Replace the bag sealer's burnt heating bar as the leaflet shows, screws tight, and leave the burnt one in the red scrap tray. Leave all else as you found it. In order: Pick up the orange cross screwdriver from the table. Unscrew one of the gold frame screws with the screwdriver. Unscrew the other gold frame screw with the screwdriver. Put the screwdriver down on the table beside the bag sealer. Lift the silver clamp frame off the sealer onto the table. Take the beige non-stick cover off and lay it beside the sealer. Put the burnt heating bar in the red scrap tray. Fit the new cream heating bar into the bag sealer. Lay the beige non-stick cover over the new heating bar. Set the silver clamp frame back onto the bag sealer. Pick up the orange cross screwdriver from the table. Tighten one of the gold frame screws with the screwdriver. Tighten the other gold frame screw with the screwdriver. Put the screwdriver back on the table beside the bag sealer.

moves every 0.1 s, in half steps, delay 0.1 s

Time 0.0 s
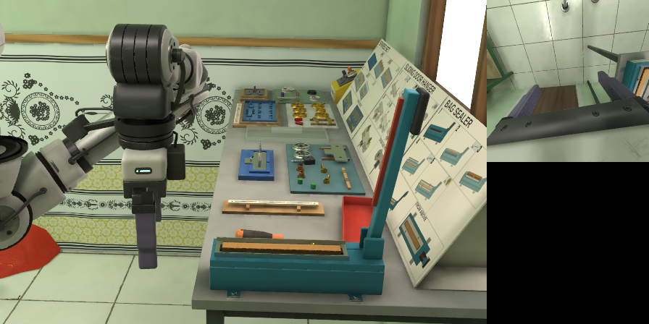C521 R471587412500600500491500600110e470560497

hold
R500496500
R500486500e500486500
R500470500e500470500
R500456500e500456500
R500446500e500452498
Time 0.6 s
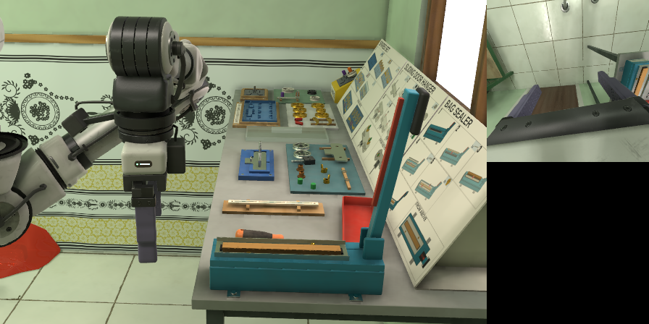C521 R471583412500600500491500600110e470554497

R500446500e500452498
R500450500e500452498
R500456500e500454500
R500454500e500454500
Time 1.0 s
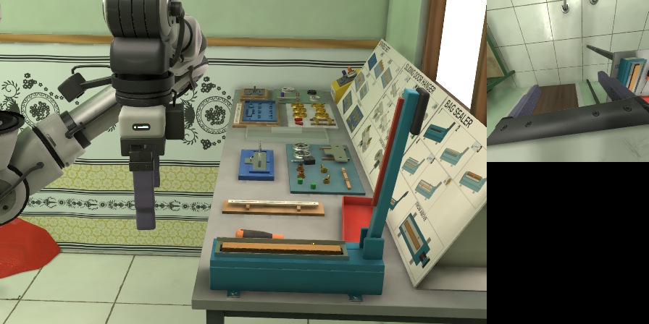C521 R471572413500600500491500600110e470545497

R500456500e500456500
R500456500e500456500
R500458500e500456500
R500456500e500454500
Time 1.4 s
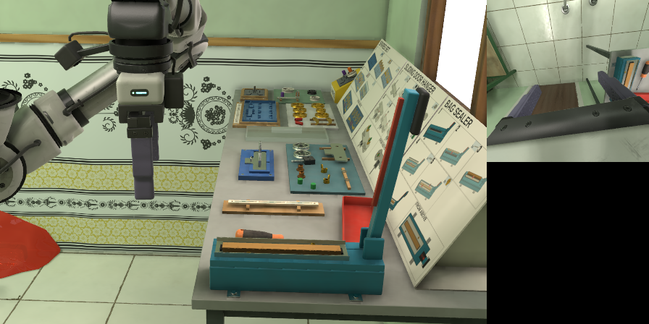C521 R471563413500600500491500600110e470536497

R500458500e500456500
R500466500e500460502
R500480500e502474501
Re502490501
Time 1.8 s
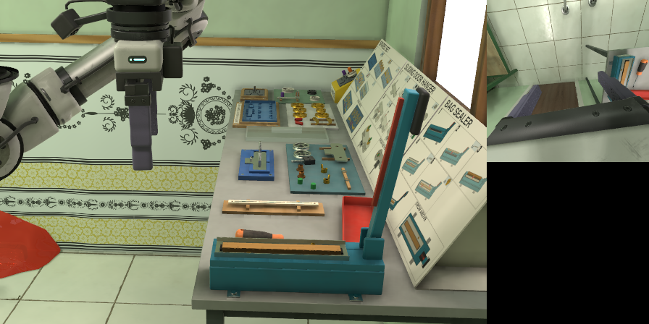C521 R471556412500600500491500600110e470528497

R500500500
hold
hold
hold
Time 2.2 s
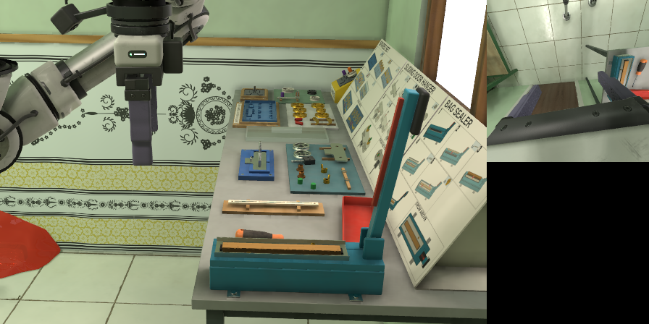C521 R471556412500600500491500600110e471528497

B504498505
B516494518
B531488536
B543483550
B547482554
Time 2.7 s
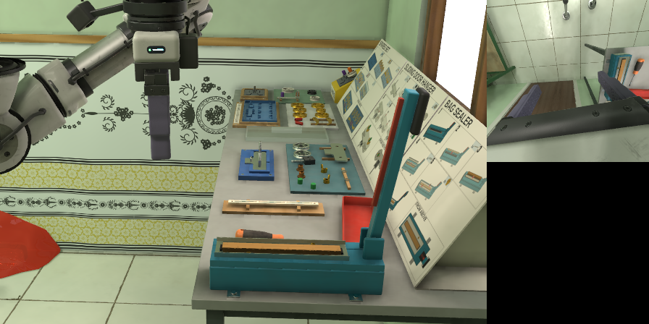C521 R482555419501600500484500599110e477528505

B541484546
B527490530
hold
hold
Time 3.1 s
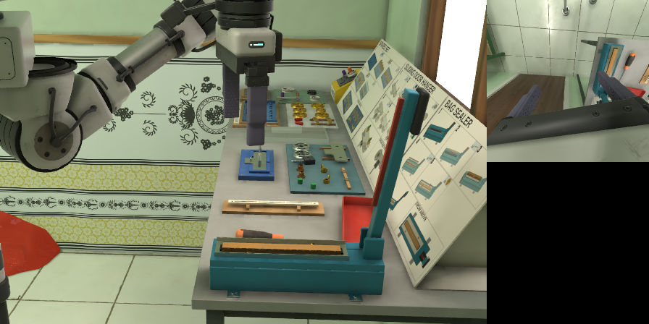C521 R501556432500600500473500596110e485528515

hold
hold
hold
hold
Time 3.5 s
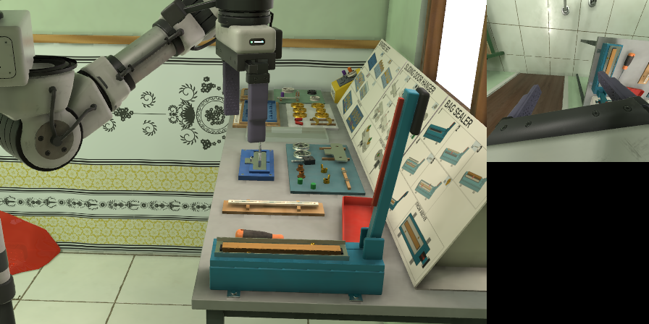C521 R500555431500600500473500596110e484528515

hold
hold
hold
R506518523499480496493
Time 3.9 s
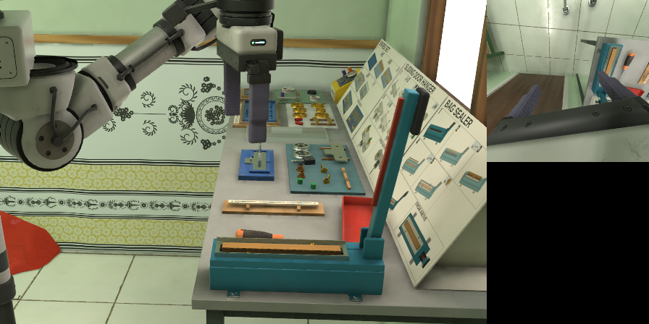C521 R500555431500600500473500596110e484528515

R510536549496458491486
R515552577494440485500
R518560588492430484479
R520568596489420482500
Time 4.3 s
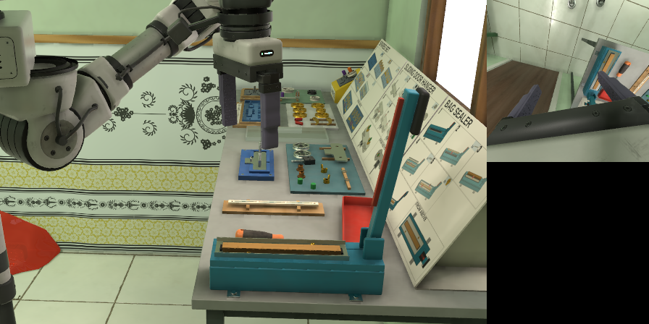C521 R502563442508600498446506584096e473531529

R522572602485416481492
R520574604483414482500
R518574605479414483493
R516574603477414481500
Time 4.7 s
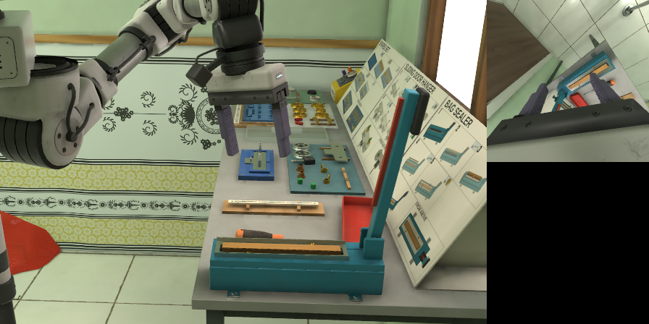C521 R507578463523597497410522538075e452539546

R515574601473414482493
R513574600468416481500
R511574600465416482492
R506572599463418483500
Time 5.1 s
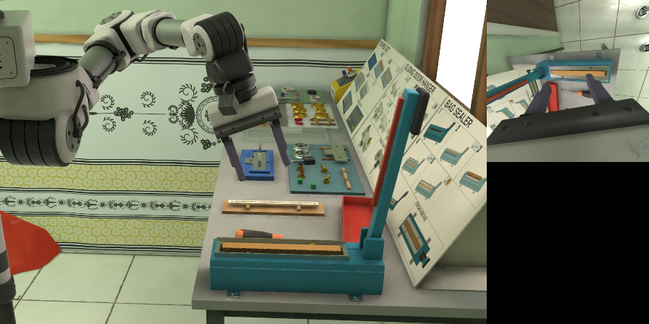C521 R510594484538592495410536475061e427553556

R502572598459418484493
R497574594456420482500
R492574591452422483494
R487572586453428485500
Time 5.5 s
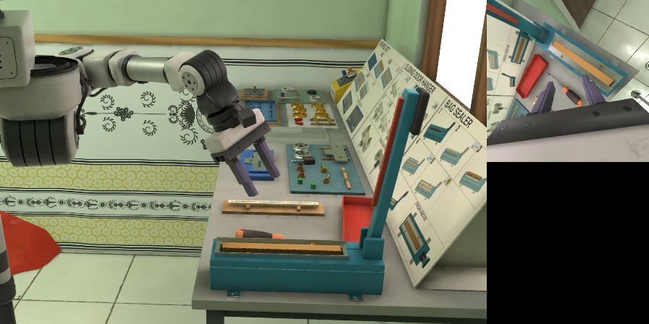C521 R510609504552585494445528422047e402575556

R485570578455434487500
R485568564464448488500
R487566549473462490500
R492560533484478494500
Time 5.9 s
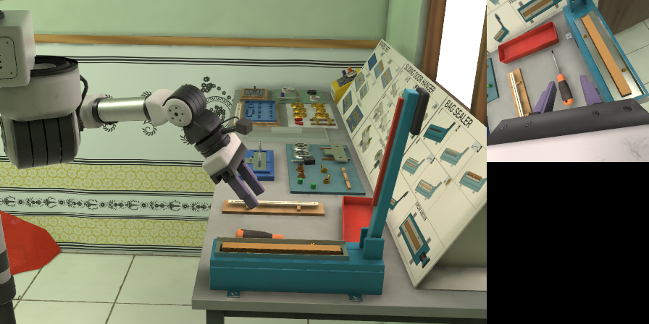C521 R506623519562578494485505401046e383595546

R497554521493490498500
R499546513498496500500
R500538508
R499522502500500500500
